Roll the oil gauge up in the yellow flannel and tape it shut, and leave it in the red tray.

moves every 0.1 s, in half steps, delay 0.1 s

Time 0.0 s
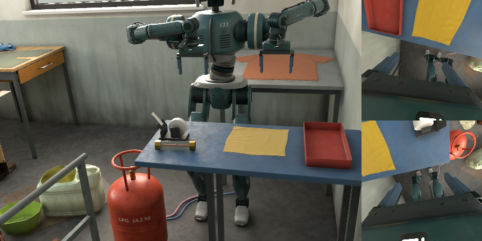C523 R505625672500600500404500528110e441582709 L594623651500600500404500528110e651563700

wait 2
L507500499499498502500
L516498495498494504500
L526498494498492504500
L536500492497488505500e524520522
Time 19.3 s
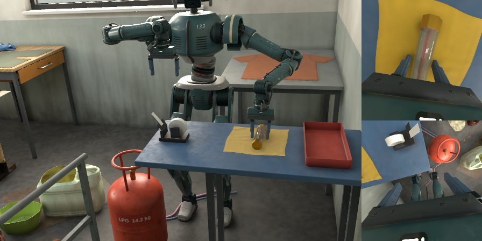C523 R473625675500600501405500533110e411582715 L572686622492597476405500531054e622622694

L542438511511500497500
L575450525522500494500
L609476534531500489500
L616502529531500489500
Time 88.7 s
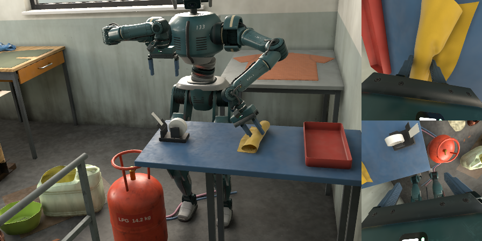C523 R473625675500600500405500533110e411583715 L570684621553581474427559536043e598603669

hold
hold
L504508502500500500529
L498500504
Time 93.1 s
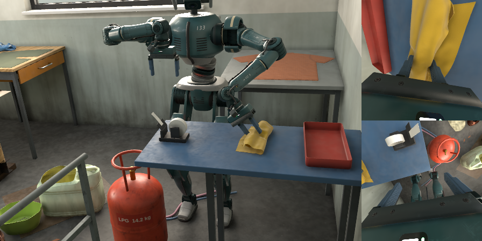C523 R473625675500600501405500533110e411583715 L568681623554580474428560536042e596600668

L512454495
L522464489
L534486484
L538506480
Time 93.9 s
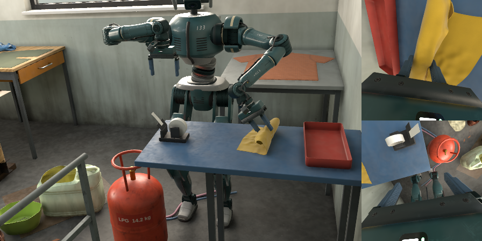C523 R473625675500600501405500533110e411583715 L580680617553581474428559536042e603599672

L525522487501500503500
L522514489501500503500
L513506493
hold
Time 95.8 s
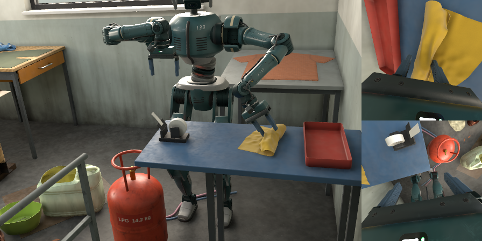C523 R473625675500600501405500533110e411583715 L582677616552582475427558536051e605598673

L500492500511500522500
L505488498522500544500
L508484498534500564500
L515488492540500578500
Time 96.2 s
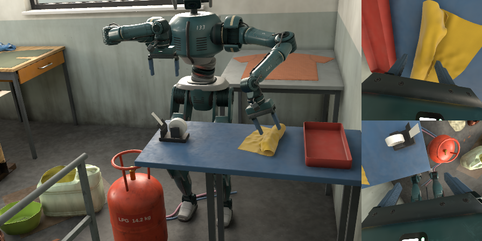C523 R473625675500600501405500533110e411583715 L582676616532594485416535541075e610597676

L520494488540500581500
L517500489533500570500e494520494
L508504493523502554500
L505506496520502543500
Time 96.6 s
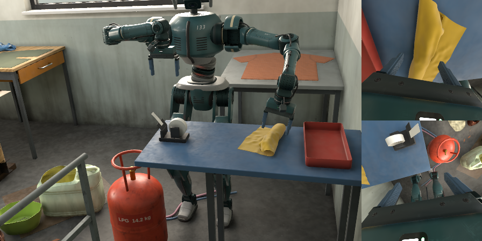C523 R473625675500600500405500533110e411582715 L586675614476596512414473542090e613601678

L506506497520500538500
L499514497518500535500
L488530505513500527500
L485532508508500515500
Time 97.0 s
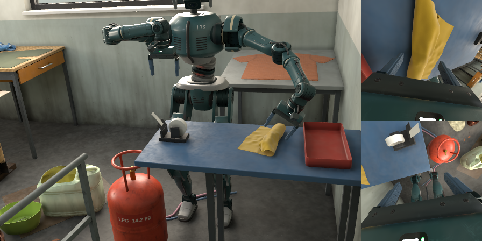C523 R473625675500600500405500533110e411583715 L586677614454586523423449538090e605608674

L492518502503500506500
L498504499
hold
hold
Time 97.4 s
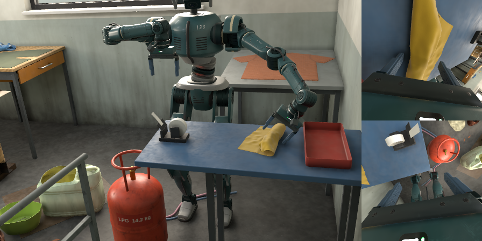C523 R473625675500600501405500533110e411583715 L584681615450583525426444537090e599613671

L496508503500500500460
L493516505500500500460
L491520504500500500460
L494516503500498500460
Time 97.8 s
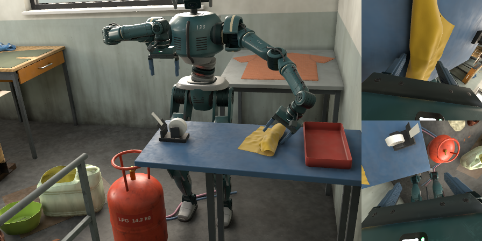C523 R473625675500600500405500533110e411583715 L584683615450583525426444537069e599614672

L491514504500500500466
L492512502
hold
L502502501499500497500
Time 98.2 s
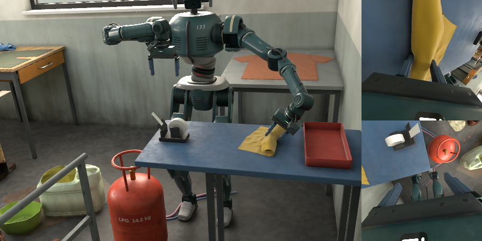C523 R473625675500600501405500533110e411583715 L582684615450583525426444537042e599614672

L503506499494500485500
L502508501487500473500
L501508503481498460490e557452524
L503510504475498450500
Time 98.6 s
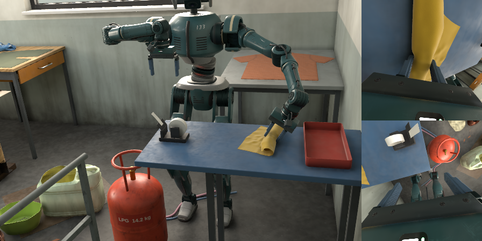C523 R473625675500600500405500533110e411583715 L582684616461590520419456540042e605611675

L503510504471500444500
L503510504468500433500
L502510505463500421500
L501508503458500414500
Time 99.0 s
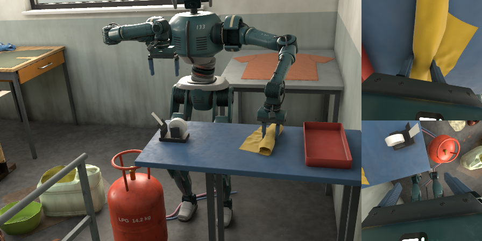C523 R473625675500600500405500533110e411583715 L581685616504600499410504544042e612601678

L504508502456500413500e436492459
L500504500463500430500e430502457
L500496500479500464500
L502494501
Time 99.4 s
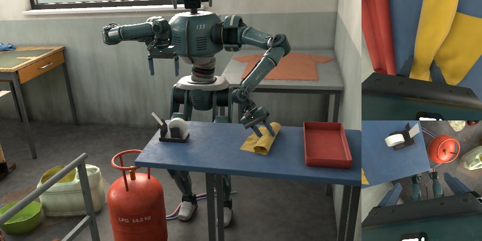C523 R473625675500600501405500533110e411583715 L580684617555579473429561535042e600599670

L505496498
L501496498
hold
hold
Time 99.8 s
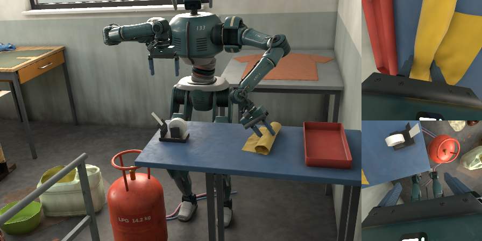C523 R473625675500600501405500533110e411583715 L580683617555579473429561535042e600599670

hold
L499494502500500500540
L496484503500500500540
L487468507502500505540
L481456510508500515533
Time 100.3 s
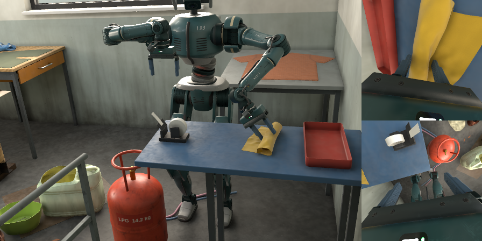C523 R473625675500600501405500533110e411583715 L580681617555579473429561535062e601597671

L490464506525500543500
L507482499540500574500
L521492491544500590500
L524496486544500590500
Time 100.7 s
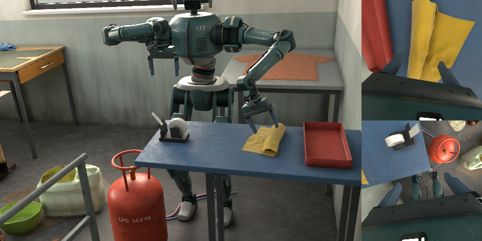C523 R473625675500600501405500533110e411583715 L578675618529595487415532542090e610595677

L518502484536500576500
L510506490528500561500
L507508495524500552500
L501514498521500545500
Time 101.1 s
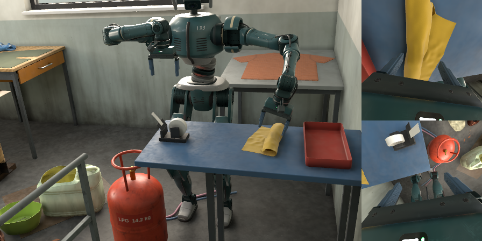C523 R473625675500600500405500533110e411583715 L583675615469594516416465541090e611604677

L489530503516500534500
L485532508507500520500
L490518506502500508500
L499504502
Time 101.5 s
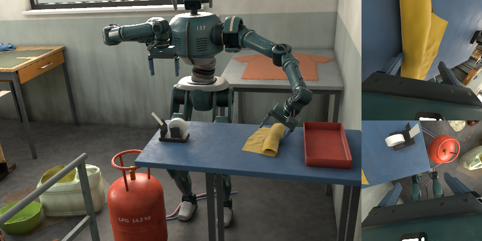C523 R473625675500600501405500533110e411583715 L581680616450583524426444537090e605611674

hold
hold
L506510497502500501460
L514518491502500501460
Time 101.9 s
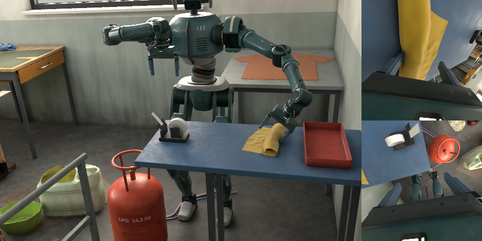C523 R473625675500600501405500533110e411583715 L581680616449583524426444537090e605611674

L511520492501500503460
L505518496499500502460
L500516500500500500465
hold
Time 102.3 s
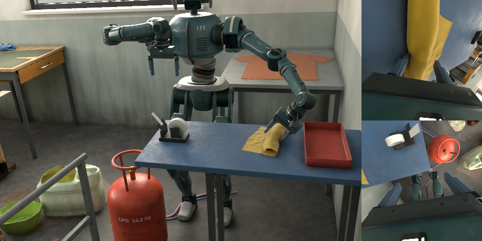C523 R473625675500600500405500533110e411583715 L584684615449582525426443536055e598615672

L495508502
L498504499
L500508500495500488500e529478509
L499508502490500476500e558460522
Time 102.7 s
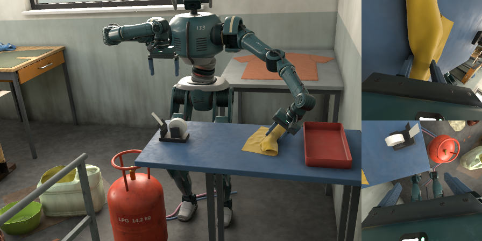C523 R473625675500600500405500533110e411583715 L583684615449582525426443536042e600614672

L500510504484500466500e563452527
L500512504478500456500e554450527
L499512506476500448500
L499514506472498442500
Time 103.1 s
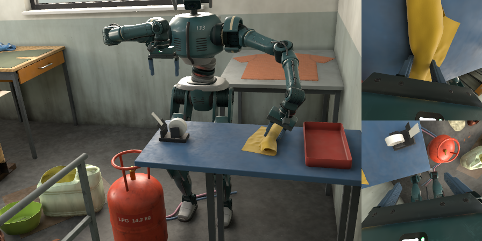C523 R473625675500600500405500533110e411583715 L582684615468593516416464542042e609606676

L498514508466498429500
L498514508461500417500
L496512507458500414500
Re500500500 L498510504461500420500e433508459
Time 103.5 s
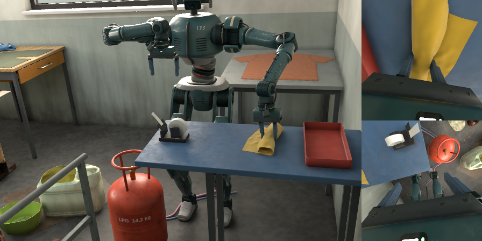C523 R473625675500600500405500533110e411583715 L580684616517598492412519543042e610598676

L499510502475500450500
L502510501
L504510500498500499500
hold
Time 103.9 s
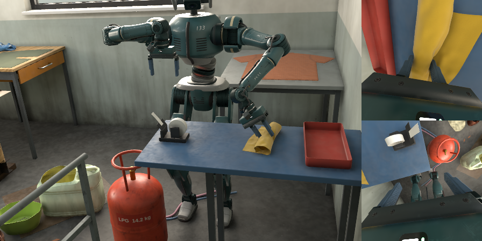C523 R473625675500600500405500533110e411583715 L579684617552582475427558536042e601599670

L502510501501500503510
L493504505504500509509
L483500511508500518500
L478496511512500525500
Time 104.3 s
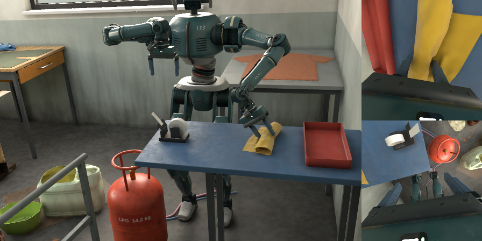C523 R473625675500600500405500533110e411583715 L579684617550583475425555537051e601598671

L475488512514500528500
L473486513512500525500
L471490516508500515500
L468492517506500510500
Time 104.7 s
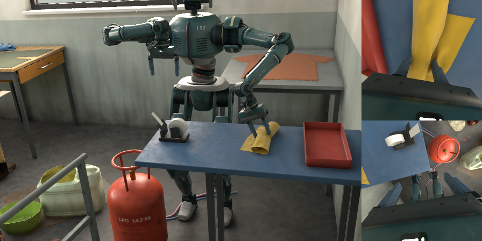C523 R473625675500600501405500533110e411583715 L573682620533593484416536541051e606597674

L465494518504500509500
L466498516503500506500
L472502514
L482502508
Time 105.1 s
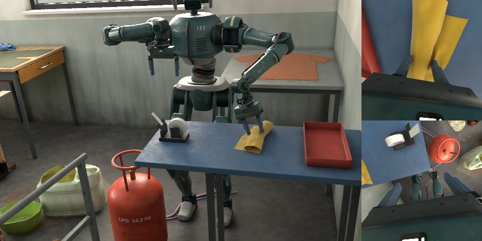C523 R473625675500600501405500533110e411583715 L566681624528595487415531542051e605597673

hold
hold
hold
L500496500500500500539
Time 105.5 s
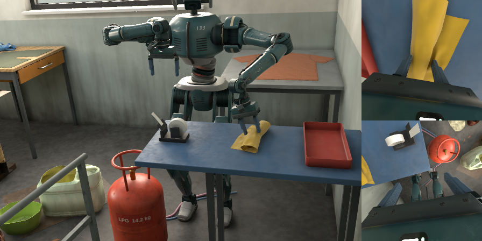C523 R473625675500600501405500533110e411583715 L565681624528595487415531542051e604597673

L503488499502500505500
L513474493512500525500
L525464488524500545500
L534468484536500567500e552504538
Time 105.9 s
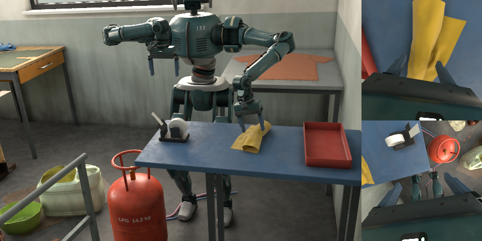C523 R473625675500600501405500533110e411583715 L566677624517598492412518543080e608597675

L535478482544500583500e532518529
L527490483538500582500e506534506
L518500487532500572500
L507502492522500548500
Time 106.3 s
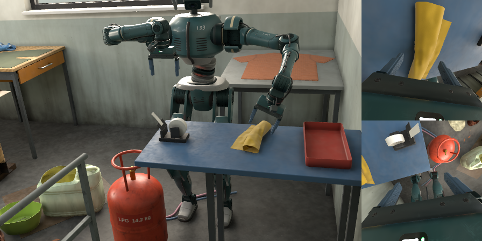C523 R473625675500600501405500533110e411583715 L573673620457588522421452539090e613603679

L502500496510500524500
hold
hold
hold
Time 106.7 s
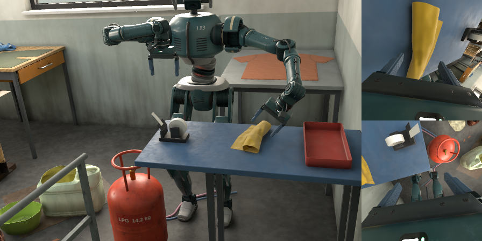C523 R473625675500600500405500533110e411583715 L573673620448582525427442536090e610606677

L499504502
L487516507
L478528511
L475532512
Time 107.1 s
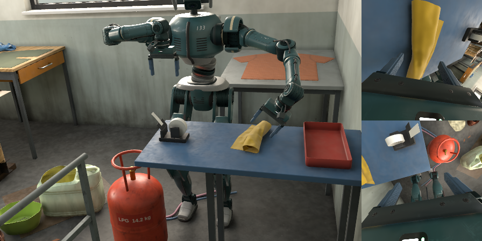C523 R473625675500600501405500533110e411583715 L571677621448582525427442536090e611607677

L479528509
L487516507
hold
hold
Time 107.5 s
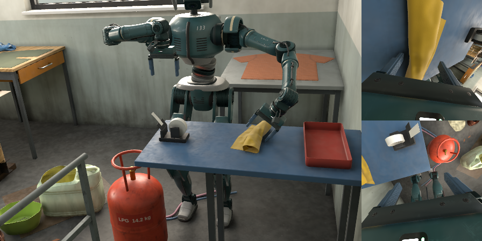C523 R473625675500600501405500533110e411583715 L568680623448582525427442536090e610608677

L497508501500500500460
L494518503500500500460
L491522504500500500460
L493518505500500500460
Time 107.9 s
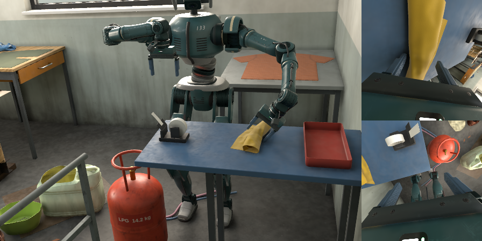C523 R473625675500600501405500533110e411583715 L568682623448582525427443536072e610609677

L491516504502500501467
L492512502
hold
L496506503498500499500
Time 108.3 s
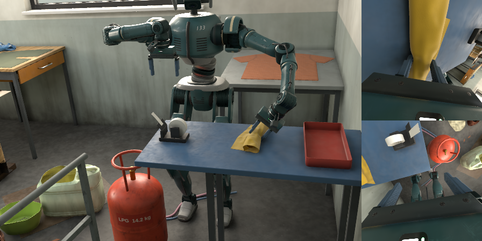C523 R473625675500600500405500533110e411583715 L567684623448582525426443536045e609610677

L498506504493500487500
L498508504487500470500e513468505
L494512506475500445500
L493514508464500424500
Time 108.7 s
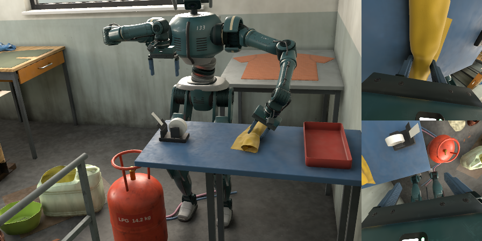C523 R473625675500600500405500533110e411583715 L566684623461590519419456539044e611607678

L494516511457500411500
L495516509454500405500
L499516506455500407500e406482442
Re499498502 L498512504459500416500e396508448
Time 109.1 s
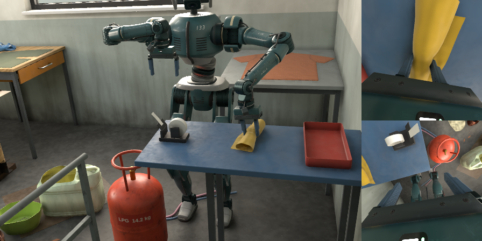C523 R473625675500600500406500533110e411583715 L563684625530594485416534542044e601596670

L499502502472500446500e430522469
L500496500
L503496499
hold
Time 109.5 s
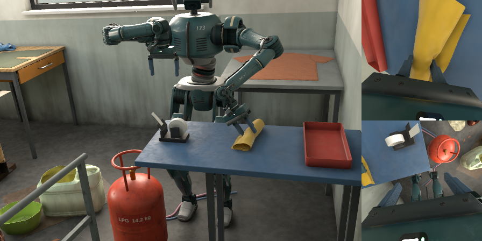C523 R473625675500600501405500533110e411583715 L563683626551582475426557537044e592599667

hold
hold
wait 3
L500494500500500500540
L500488500501500503540
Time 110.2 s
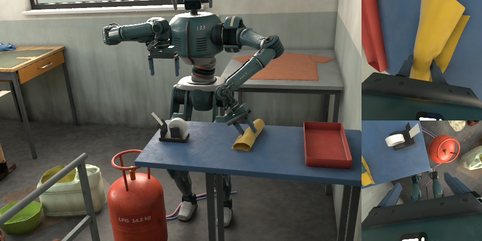C523 R473625675500600501405500533110e411583715 L562683625551582475426557536044e593598667

L503476499510500519540
L504466500521500541533
L505460498531500565500
L506460497540500581500
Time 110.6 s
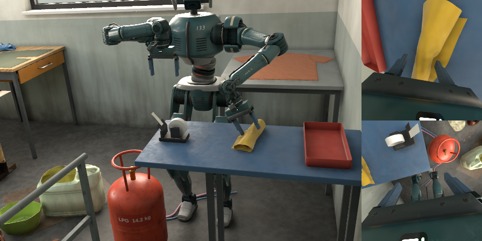C523 R473625675500600501405500533110e411583715 L563678625539590481419543540075e600596670

L510476494545500588500
L514494491545500588500e537526529
L515502490539500583500
L513502489532500572500
